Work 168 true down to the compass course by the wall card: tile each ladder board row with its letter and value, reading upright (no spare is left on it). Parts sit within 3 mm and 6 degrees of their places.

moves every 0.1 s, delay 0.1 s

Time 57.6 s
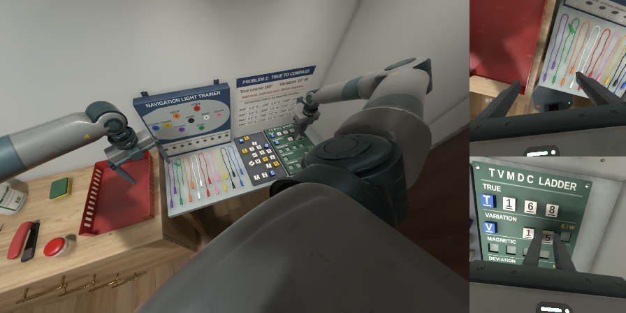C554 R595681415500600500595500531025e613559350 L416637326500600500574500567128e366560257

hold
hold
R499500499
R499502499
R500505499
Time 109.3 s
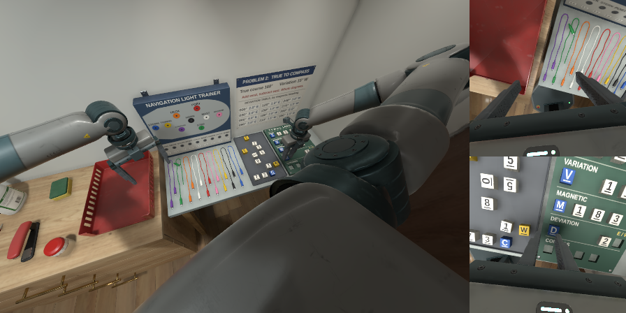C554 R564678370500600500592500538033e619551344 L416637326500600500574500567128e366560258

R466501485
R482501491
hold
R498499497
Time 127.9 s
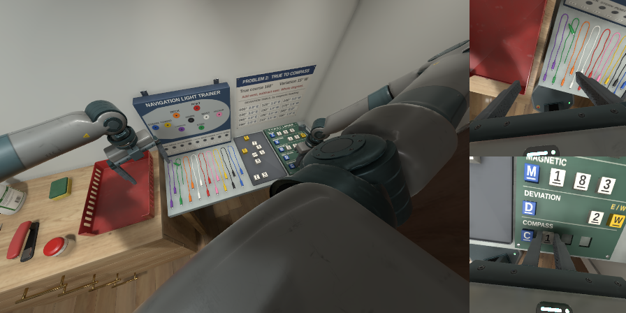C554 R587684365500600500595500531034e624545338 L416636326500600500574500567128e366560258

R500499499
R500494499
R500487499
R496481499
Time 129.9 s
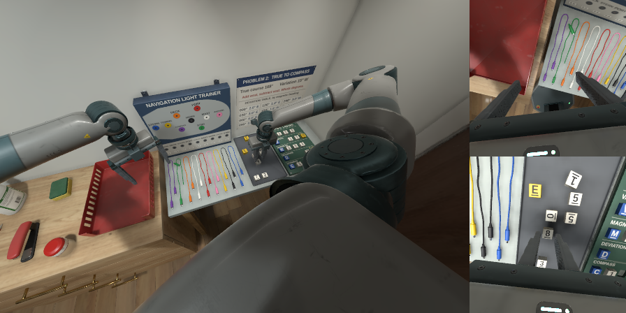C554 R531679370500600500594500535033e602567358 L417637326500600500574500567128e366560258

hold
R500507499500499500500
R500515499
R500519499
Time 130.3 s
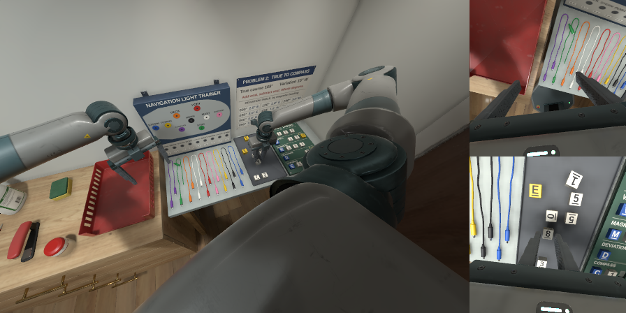C554 R531681370500600500594500535033e602568358 L417637326500600500574500567128e366560258

R500517500
R500511499
hold
hold
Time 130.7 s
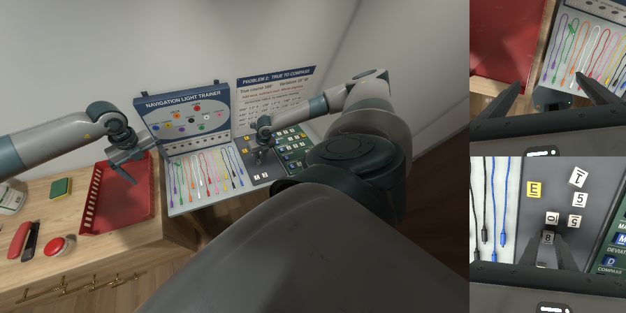C554 R531686370500600500593500535033e600570359 L417637326500600500574500567128e366560258

hold
R500499499501500500467
hold
hold
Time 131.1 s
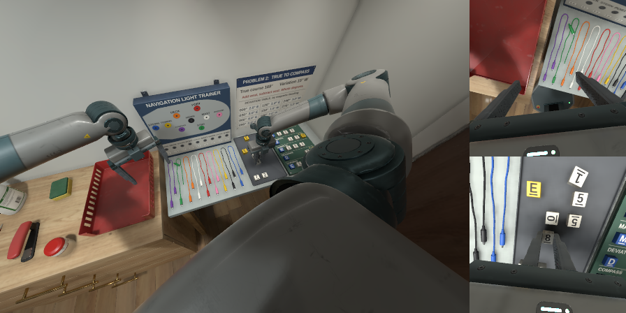C554 R531686370500600500593500535025e600570359 L417637326500600500574500567128e366560258

R500499499500500500500
R500498499
R500490499
R501480499
R507475498
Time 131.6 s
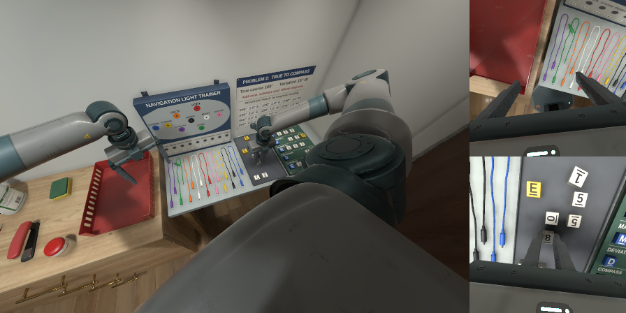C554 R531684370500600500593500535025e601569358 L417637326500600500574500567128e366560258

R517475497
R535482497500501500500
R552488498
R565494497
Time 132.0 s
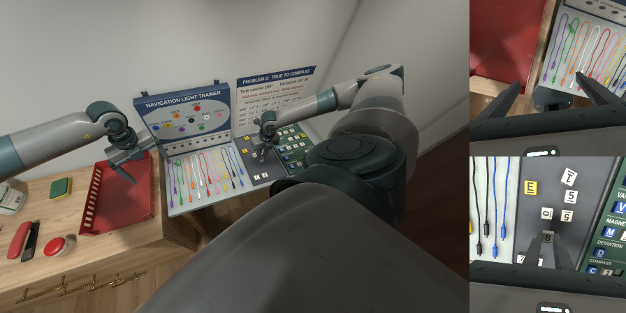C554 R538677370500600500594500535025e609562353 L417637326500600500574500567128e367560258

R571496497500501500500
R573498497500502500500
R573498497
R573499497500502499500e524472471
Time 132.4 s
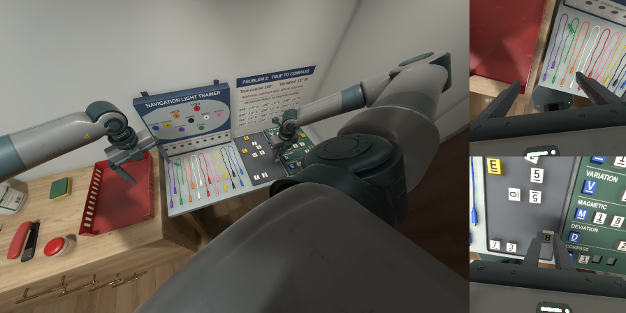C554 R561677369500600500594500534025e620550343 L416637326500600500574500567128e366560258

R573498498
R572500497
R568500497500501500500
R554504498
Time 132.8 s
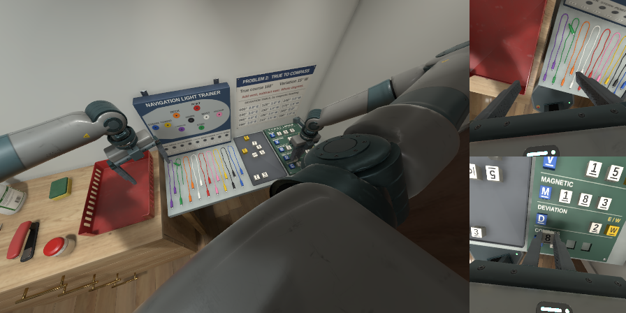C554 R585676369500600500595500532025e626541334 L416636326500600500574500567128e366560258

R538506498
R520509499501501499500
R509509499
R502507499
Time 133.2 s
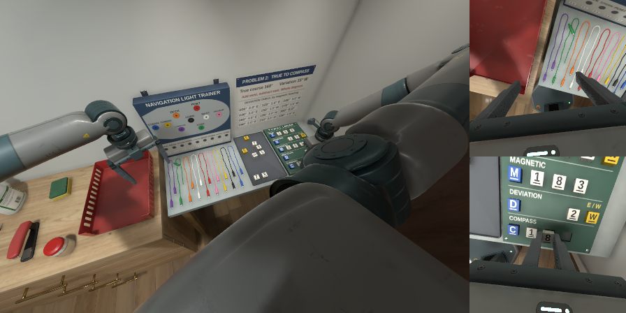C554 R597679369500600500595500531025e627540333 L416636326500600500574500567128e366560258

R500503499500500500500
hold
hold
hold
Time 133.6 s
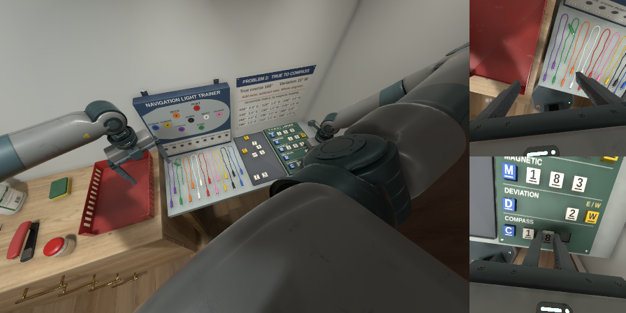C554 R598680369500600500595500531025e626540334 L416636326500600500574500567128e366560258

R499501498
R499504498
R499506498
R500507498
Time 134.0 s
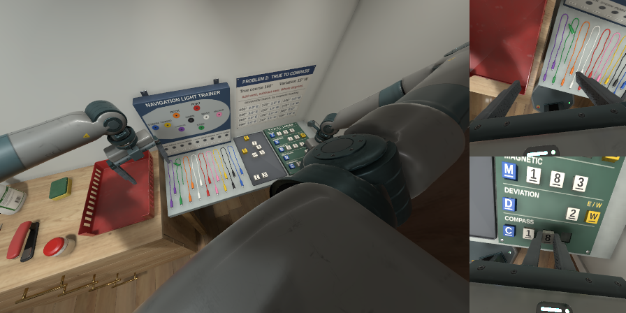C554 R597682369500600500595500531025e626541334 L416636326500600500574500567128e366560258

R501508498
R500508498
hold
R499502499
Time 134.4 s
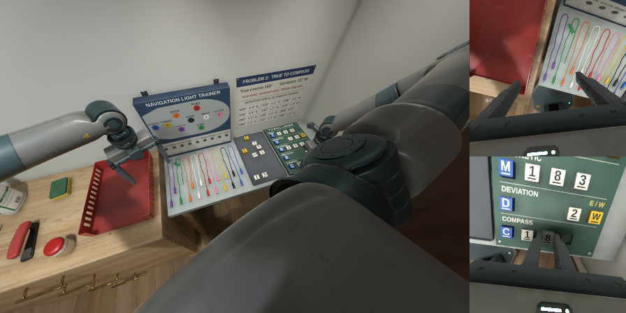C554 R598684368500600500595500531025e625543336 L416636326500600500574500567128e366560258

R500500499
hold
hold
R500500499500500500510
R500500499500500500508
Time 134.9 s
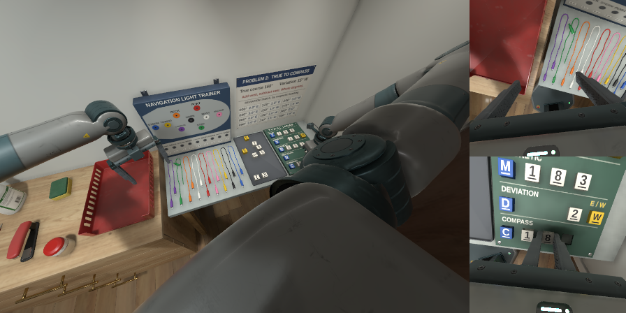C554 R598684369500600500595500531035e625543336 L416636326500600500574500567128e366560258

hold
hold
R500494498
R500487498
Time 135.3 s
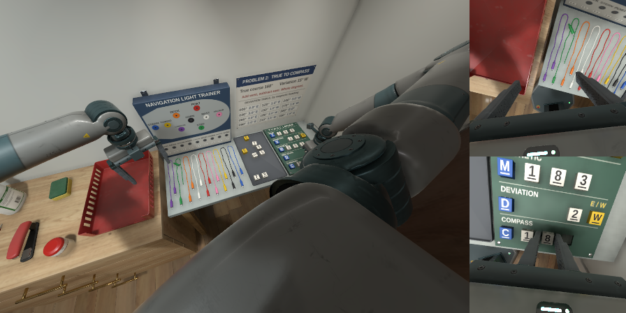C554 R598684369500600500595500531033e625543336 L416636326500600500574500567128e366560258

R496481500
R489481503
R475485509500499500500
R458489516
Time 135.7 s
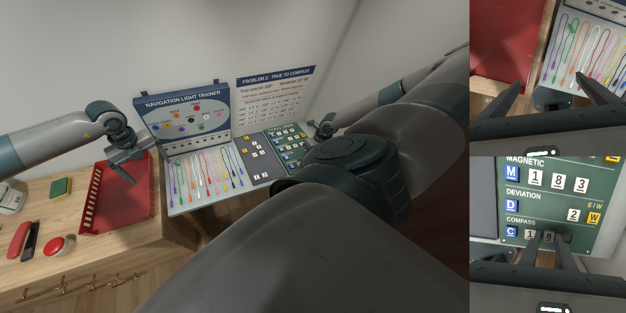C554 R595679370500600500595500531033e626540334 L416636326500600500574500567128e366560258

R444494523500498500500
R435496527500498500500
R432498528500497500500
R431498527
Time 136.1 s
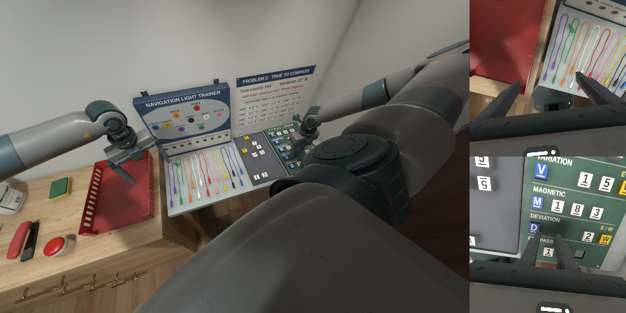C554 R575678378500600500594500534033e621548342 L416637326500600500574500567128e366560258

R431498527501498501500
R430498528501498501500
R431499527501497501500e462533533
R432499527
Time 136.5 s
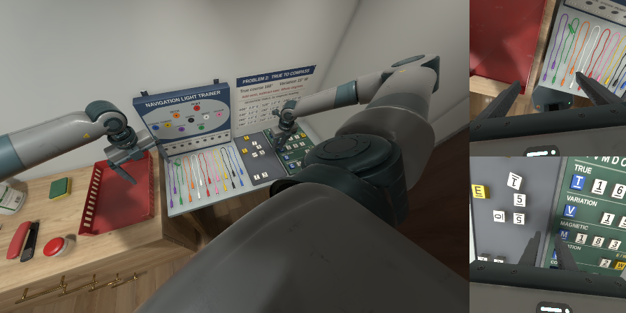C554 R552678388500600500593500536033e611560352 L416636326500600500574500567128e366559258

R442499523500498500500
R456500518
R473501510
R487500504501499500500
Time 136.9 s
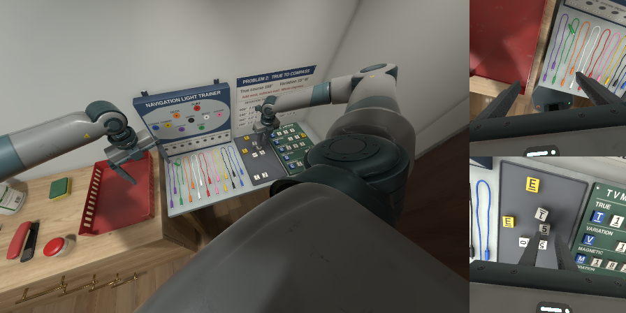C554 R535678395500600499593500538033e600567359 L417637326500600500574500567128e367560257

hold
hold
hold
hold
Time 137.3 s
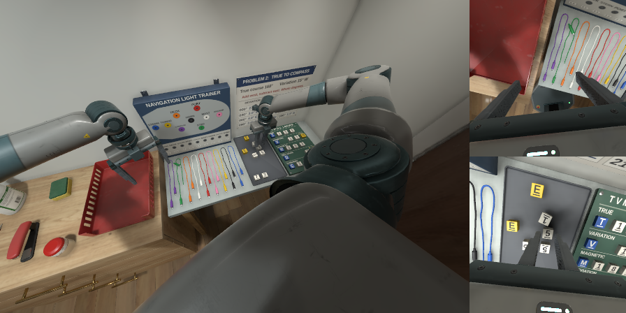C554 R534678395500600500592500538033e599567360 L417637326500600500574500567128e366560258

R500507499
R500515499
R500520498
R500518498
R500511499
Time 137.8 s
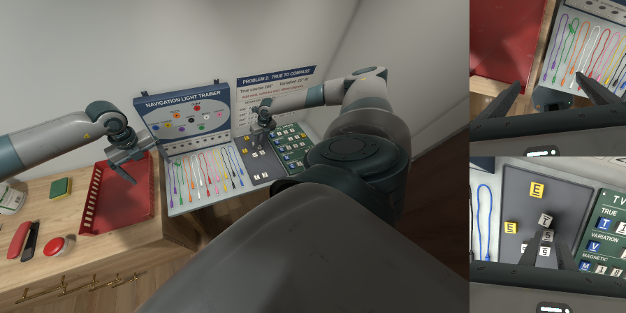C554 R534683395500600500592500538033e597570361 L417637326500600500574500567128e366560258

R500505499
R500501499
hold
hold
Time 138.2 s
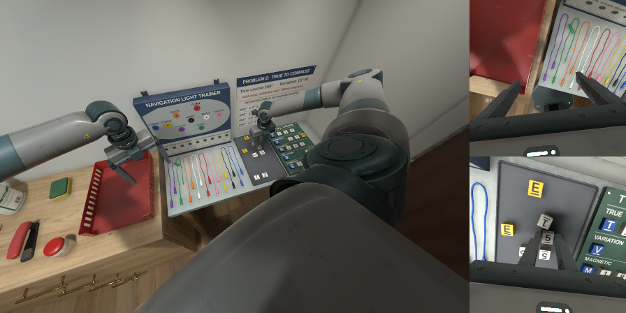C554 R534686395500600500592500538033e597571361 L417637326500600500574500567128e366560258

R500499499500500500467
hold
hold
hold
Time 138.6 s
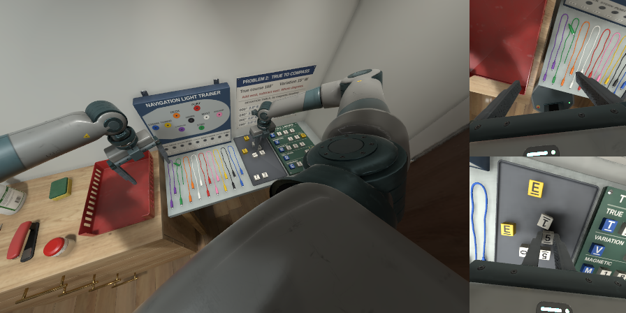C554 R534686395500600500592500539025e597571361 L417637326500600500574500567128e366560258

R500493499
R500484499
R504476497
R510474495500501500500
R524478490
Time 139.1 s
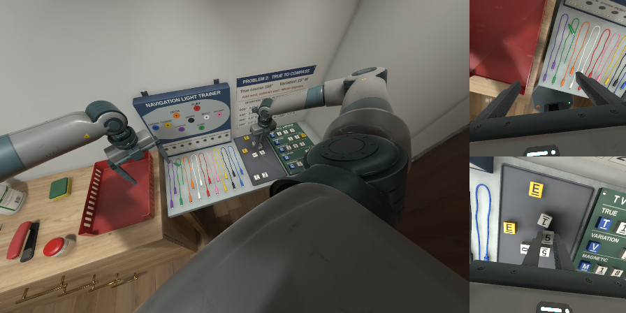C554 R535680395500600500592500538025e600568359 L417637326500600500574500567128e366560257

R541484486500502500500
R556491481
R564495478500502500500
R568498477500502500500
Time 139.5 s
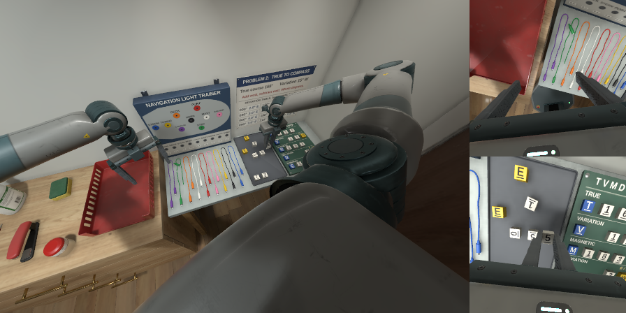C554 R548676391500600500593500537025e608562354 L417637326500600500574500567128e366560258

R568499477500502500500
R568499477499502500500
R568498477499502500500
R569499477500502500500e522475473
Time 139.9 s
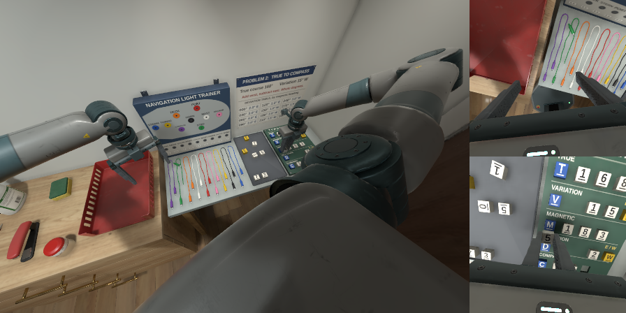C554 R574676383500600500594501534025e620549342 L416637326500600500574500567128e366560258

R569499477500502500500
R568499477500502499500
R566500477500502499500
R558502480500502499500
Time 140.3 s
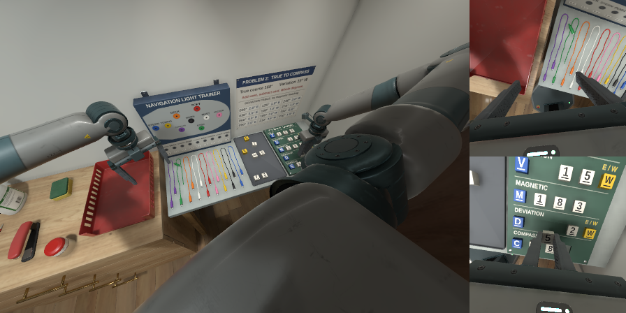C554 R596677376500600500595500532025e626541334 L416637326500600500574500567128e366560258

R543505485
R527508491
R513509495
R505508497
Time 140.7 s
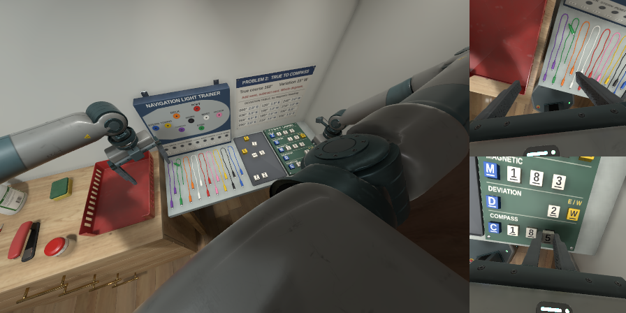C554 R608680372500600500595500531025e628539332 L416637326500600500574500567128e366560258

hold
hold
hold
hold
R500502499
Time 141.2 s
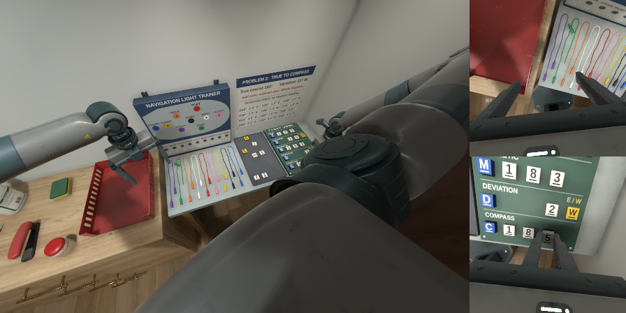C554 R609681372500600500595500531025e627540332 L416637326500600500574500567128e366560258

R500505499
R500507499
R500507499501501500500
R500508499
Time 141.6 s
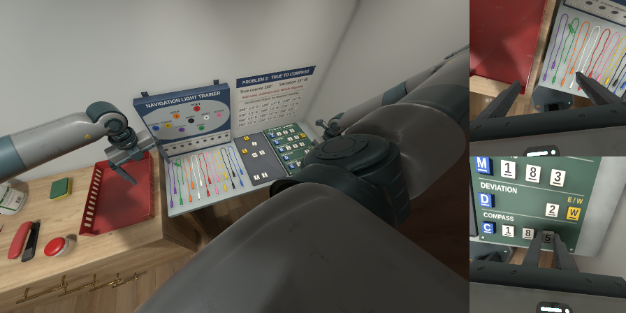C554 R609683372500600500595500531025e627542333 L416637326500600500574500567128e366560258

R500507499
R500505499500500500500
hold
hold
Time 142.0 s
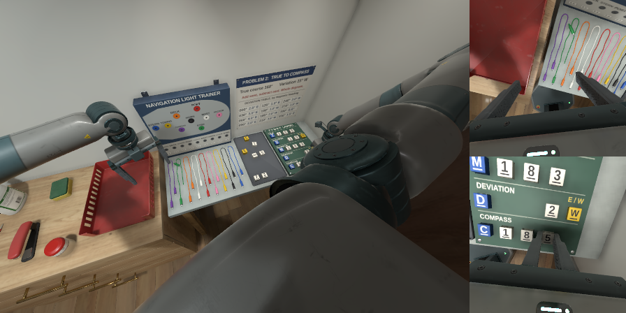C554 R609685372500600500595500530025e626543335 L416637326500600500574500567128e366560258

hold
R499500498500500500510
R499500498500500500508
hold
R500499499
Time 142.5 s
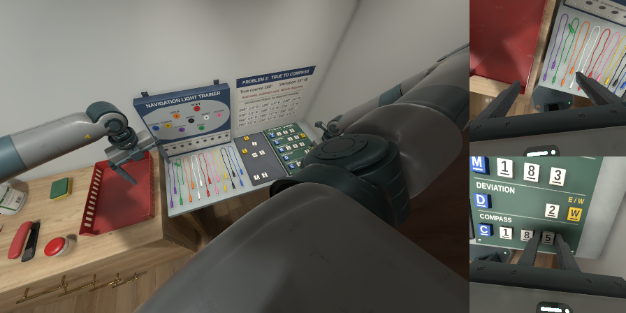C554 R608686372500600500595500530033e626543335 L416637326500600500574500567128e366560258

R500497499
R500490499
R500482498
R498477497
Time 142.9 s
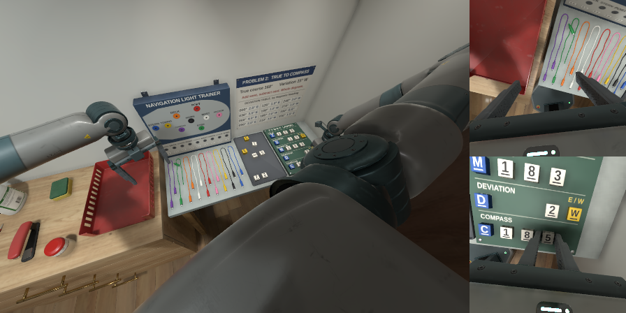C554 R608683372500600500595500530033e626542334 L416637326500600500574500567128e366560258

R497475496e508488485
R493466493
R490454491500500500540
R487443488500500500540
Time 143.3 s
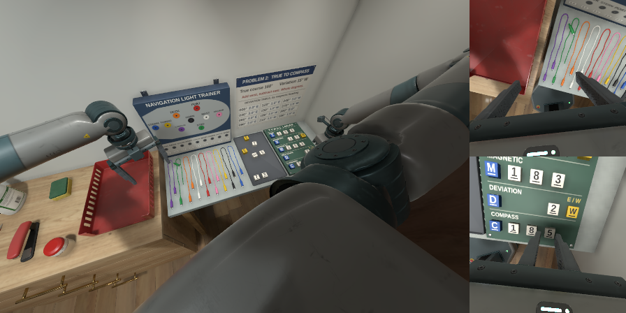C554 R607672370500600500595500530034e630534327 L416636326500600500574500567128e366560258

R486439487500500500540
R485438486500500501514
R486442487e507472469
R489453490e506479474
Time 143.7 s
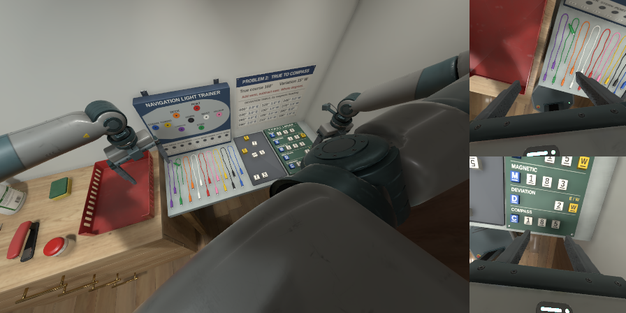C554 R602652367500600501595500530080e633523316 L416636326500600500574500567128e366560258

R492467492e504487482
R496482495
hold
hold
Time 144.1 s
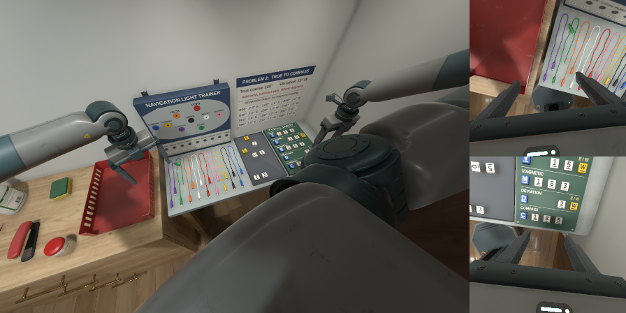C554 R600644365500600500595500530080e634519311 L416637326500600500574500567128e366560258

hold
hold
hold
hold
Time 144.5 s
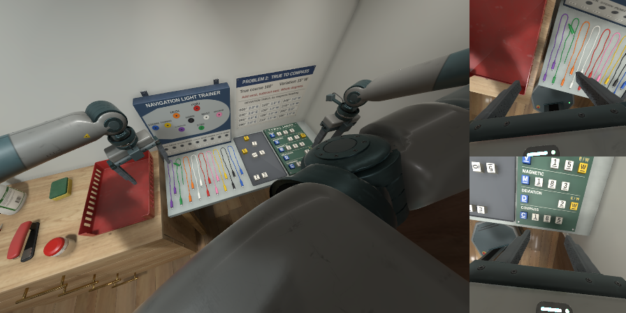C554 R600644365499600500595501530080e634519311 L416637326500600500574500567128e366560258

hold
hold
hold
hold
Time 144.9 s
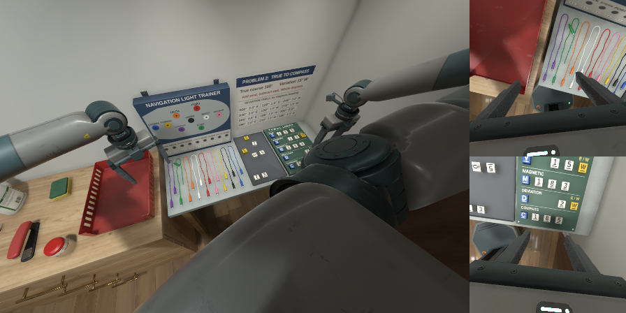C554 R600644365499600500595501530080e634519311 L416637326500600500574500567128e366560258

done
